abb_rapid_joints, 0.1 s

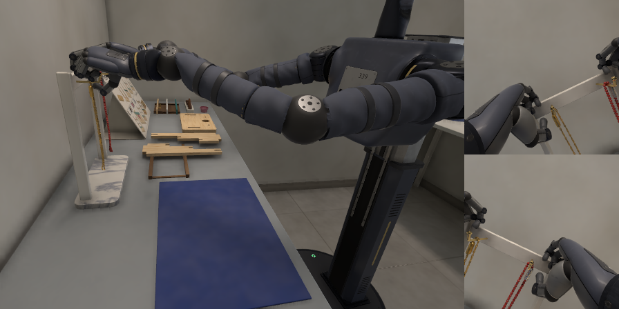R joints 64 34 -39 70 43 -32 24, 811 -258 1116, 66 28 -70, 73 -2 68, 15, tips 17 26 107, 17 68 107, 6 43 71, -10 41 60, -22 40 55. L joints 76 -1 -59 52 6 -37 64, 816 -78 1117, 64 -32 -70, -73 3 -68, 15, tips 17 -26 106, 17 -67 107, 6 -44 70, -10 -40 61, -22 -40 56. Torso joints 680. Base. Camera 669 623 1249, -29 -86 -42, -96 28 8
T_ROB_R: MoveAbsJ [63.9,34.3,-39.2,69.8,43.0,-31.7,24.0], vmax, fine, tool0;
T_ROB_R: g_MoveTo 14.7;
T_ROB_R: Set_thumb [17.0,25.9,106.8];
T_ROB_R: Set_index [17.2,67.8,107.2];
T_ROB_R: Set_middle [6.5,43.3,70.9];
T_ROB_R: Set_ring [-9.7,41.4,60.4];
T_ROB_R: Set_little [-22.0,40.0,54.5];
T_ROB_L: MoveAbsJ [76.5,-0.8,-59.5,52.0,6.4,-37.1,64.3], vmax, fine, tool0;
T_ROB_L: g_MoveTo 14.7;
T_ROB_L: Set_thumb [17.2,-25.9,106.2];
T_ROB_L: Set_index [17.2,-67.5,107.4];
T_ROB_L: Set_middle [6.3,-43.8,70.3];
T_ROB_L: Set_ring [-10.1,-40.2,61.1];
T_ROB_L: Set_little [-21.9,-40.1,55.6];
Set_torso [679.6];
Set_base [0.0,0.0,0.0];

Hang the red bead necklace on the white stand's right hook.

T_ROB_R: g_MoveTo 15.2;
T_ROB_R: Set_thumb [16.8,25.8,106.8];
T_ROB_R: Set_index [16.8,68.1,107.1];
T_ROB_R: Set_middle [6.5,43.5,73.5];
T_ROB_R: Set_ring [-9.7,40.2,65.7];
T_ROB_R: Set_little [-20.9,38.8,59.1];
T_ROB_L: g_MoveTo 14.9;
T_ROB_L: Set_thumb [17.1,-25.2,106.1];
T_ROB_L: Set_index [16.8,-67.9,107.4];
T_ROB_L: Set_middle [5.9,-43.7,73.8];
T_ROB_L: Set_ring [-10.2,-40.2,64.9];
T_ROB_L: Set_little [-21.9,-40.3,57.3];
